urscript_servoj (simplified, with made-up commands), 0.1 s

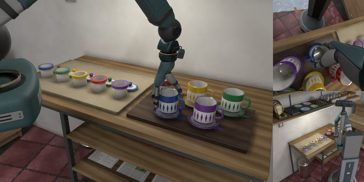R joints -6 45 96 39 -146, 600 30 99, 54 -28 -80, -71 37 -61, 84, tips 12 30 127, 24 128 112, 4 130 119. Torso joints 734. Base. Camera 162 -597 484, 37 82 -44, 91 -41 0
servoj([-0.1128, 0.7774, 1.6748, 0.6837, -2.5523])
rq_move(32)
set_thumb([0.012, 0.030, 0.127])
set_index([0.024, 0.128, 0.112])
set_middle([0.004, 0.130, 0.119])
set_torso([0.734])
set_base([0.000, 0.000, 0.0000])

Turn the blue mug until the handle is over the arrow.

servoj([-0.1117, 0.7767, 1.6795, 0.6810, -2.6026])
rq_move(72)
set_thumb([0.013, 0.048, 0.123])
set_index([0.024, 0.124, 0.115])
set_middle([0.004, 0.121, 0.124])
set_base([0.000, 0.000, -0.0001])
